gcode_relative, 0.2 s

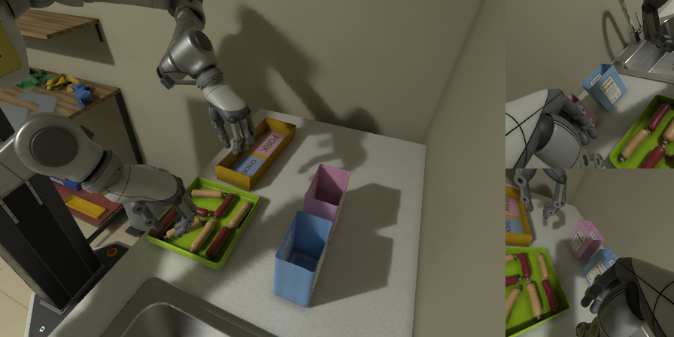R 624 -65 180, -1 0 -100, 82 57 0, 21, tips 16 32 134, 25 69 136, 6 69 135, -11 70 131. L 629 191 182, 9 -3 -100, -93 34 -10, 21, tips 16 -32 134, 25 -69 135, 7 -69 135, -12 -70 131. Base. Camera 913 -333 607, -31 70 -64, 92 39 -1

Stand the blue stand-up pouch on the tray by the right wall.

T1 G91 G1 X0.0 Y-0.3 Z0.0 A0.0 B0.0 C0.0 S21.4
T2 G91 G1 X0.0 Y-0.3 Z0.1 A0.0 B0.0 C0.0 S21.2
M100 (base) -5.3 -3.7 -1.9
